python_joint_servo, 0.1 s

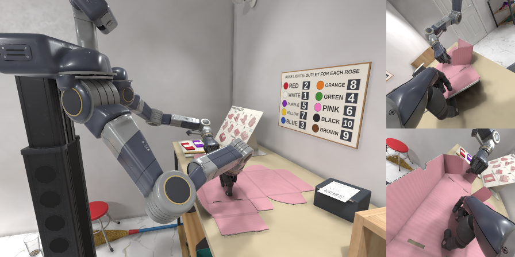R joints 34 48 -72 75 75 -70 -57, 489 -57 -1, 1 0 -100, 8 100 0, 30, tips 16 16 107, 16 78 108, 6 44 74, -10 40 66, -21 39 60. L joints 52 62 -87 57 122 -78 -98, 501 201 27, 0 -33 -94, 1 94 -33, 11, tips 17 -23 106, 19 -54 108, 6 -44 74, -10 -40 66, -21 -39 59. Torso joints 568. Base. Camera 229 -733 414, 19 96 -21, 98 -20 -2
right.servo_j([0.591, 0.831, -1.264, 1.304, 1.307, -1.220, -1.000])
right.gripper.move(0.030)
right.move_thumb(0.016, 0.016, 0.107)
right.move_index(0.016, 0.078, 0.108)
right.move_middle(0.006, 0.044, 0.074)
right.move_ring(-0.010, 0.040, 0.066)
right.move_little(-0.021, 0.039, 0.060)
left.servo_j([0.902, 1.074, -1.515, 0.987, 2.126, -1.357, -1.703])
left.gripper.move(0.011)
left.move_thumb(0.017, -0.023, 0.106)
left.move_index(0.019, -0.054, 0.108)
left.move_middle(0.006, -0.044, 0.074)
left.move_ring(-0.010, -0.040, 0.066)
left.move_little(-0.021, -0.039, 0.059)
torso.move(0.568)
base.move(0.000, 0.000, 0.000)

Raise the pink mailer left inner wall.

right.servo_j([0.586, 0.820, -1.273, 1.279, 1.300, -1.210, -1.015])
right.gripper.move(0.037)
right.move_thumb(0.017, 0.011, 0.106)
right.move_index(0.014, 0.085, 0.110)
left.servo_j([0.899, 1.079, -1.516, 0.991, 2.122, -1.354, -1.694])
left.gripper.move(0.007)
left.move_thumb(0.017, -0.027, 0.105)
left.move_index(0.019, -0.052, 0.106)
left.move_middle(0.006, -0.044, 0.073)
left.move_ring(-0.010, -0.041, 0.066)
torso.move(0.567)
